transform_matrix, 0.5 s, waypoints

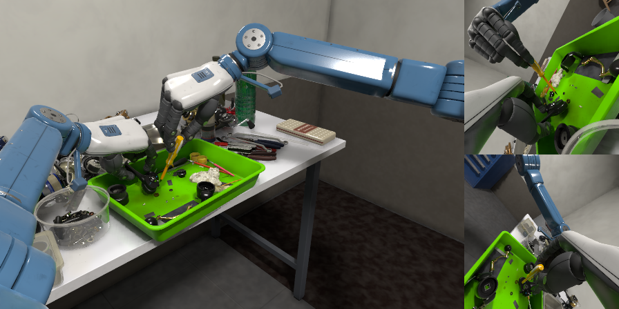R 841 -208 155, 36 22 -91, 4 97 25, 0, tips 21 52 176, 33 80 178, 8 65 173, -14 61 80, -31 59 72. L 955 -164 52, 39 -37 -85, 19 93 -32, 11, tips 22 -43 176, 25 -89 178, 6 -62 105, -14 -57 93, -30 -55 84. Camera 205 203 492, 66 -61 -44, -68 -74 0
right matrix: -0.932 0.043 0.361 0.841 0.131 0.966 0.222 -0.208 -0.339 0.254 -0.906 0.155; gripper: 0.000; thumb: 0.021 0.052 0.176; index: 0.033 0.080 0.178; middle: 0.008 0.065 0.173; ring: -0.014 0.061 0.080; little: -0.031 0.059 0.072
left matrix: -0.902 0.191 0.388 0.955 0.039 0.929 -0.368 -0.164 -0.431 -0.316 -0.845 0.052; gripper: 0.011; thumb: 0.022 -0.043 0.176; index: 0.025 -0.089 0.178; middle: 0.006 -0.062 0.105; ring: -0.014 -0.057 0.093; little: -0.030 -0.055 0.084

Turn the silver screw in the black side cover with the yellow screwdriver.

right matrix: -0.931 0.044 0.361 0.841 0.132 0.966 0.221 -0.208 -0.339 0.253 -0.906 0.155; thumb: 0.026 0.074 0.169; index: 0.029 0.061 0.170; middle: 0.008 0.064 0.172; ring: -0.015 0.060 0.080
left matrix: -0.901 0.192 0.389 0.961 0.039 0.929 -0.367 -0.174 -0.432 -0.316 -0.845 0.052; gripper: 0.000; thumb: 0.022 -0.058 0.173; index: 0.025 -0.076 0.174; middle: 0.008 -0.062 0.100; ring: -0.014 -0.058 0.088; little: -0.030 -0.057 0.081
